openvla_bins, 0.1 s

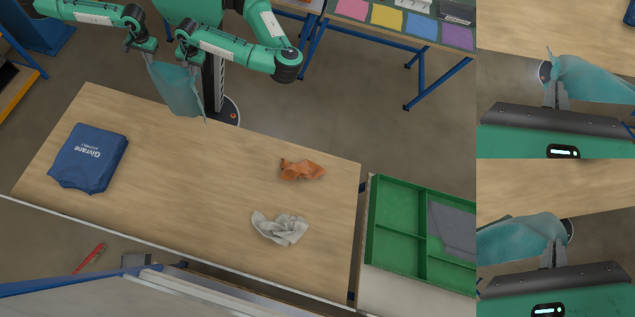R -392 -433 1073, -7 36 93, -96 -29 4, 4. L -196 -374 1061, -8 38 92, -96 -29 4, 3. Base. Camera 2123, 8 -37 -93

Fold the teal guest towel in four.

128 128 128 128 128 128 12 128 128 128 128 128 128 0 128 128 128
